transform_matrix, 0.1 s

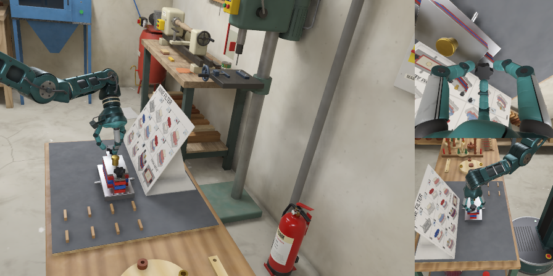R 539 220 122, 0 -1 -100, -12 99 -1, 41, tips 0 -29 152, 25 15 153, -25 14 152. Base. Camera 304 -897 757, 44 78 -44, 90 -42 14
matrix: -0.992 -0.124 0.002 0.539 -0.124 0.992 -0.008 0.220 -0.001 -0.009 -1.000 0.122; gripper: 0.041; thumb: 0.000 -0.029 0.152; index: 0.025 0.015 0.153; middle: -0.025 0.014 0.152
base: 0.000 0.000 0.000

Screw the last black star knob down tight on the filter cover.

matrix: -0.992 -0.124 0.001 0.539 -0.124 0.992 -0.009 0.220 0.000 -0.009 -1.000 0.122; gripper: 0.048; thumb: 0.000 -0.032 0.152; index: 0.028 0.016 0.153; middle: -0.028 0.016 0.152
